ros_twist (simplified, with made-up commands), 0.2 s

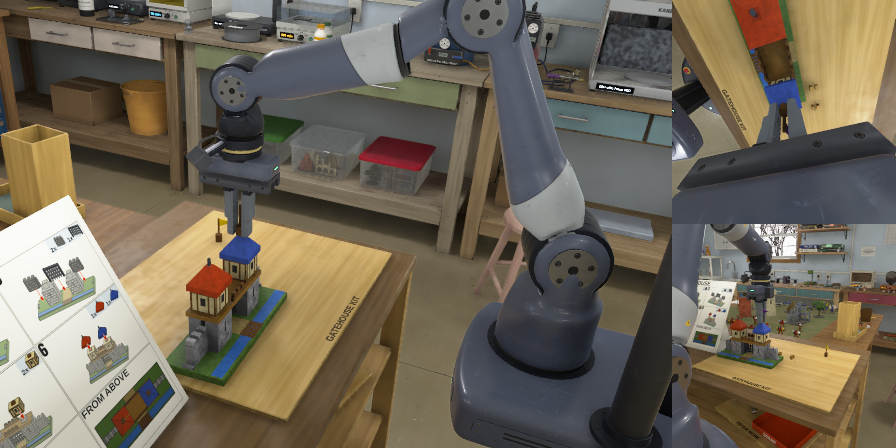R 536 106 170, 0 0 -100, 100 8 0, 12. Base. Camera 119 879 622, 29 -85 -45, -93 -35 7

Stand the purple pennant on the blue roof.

twist: {linear: {x: 0.000, y: -0.001, z: 0.002}, angular: {x: 0.03, y: -0.02, z: 0.00}}
gripper: {position: 0.027}
cmd_vel: {linear: {x: 0.000, y: 0.000}, angular: {z: 0.00}}
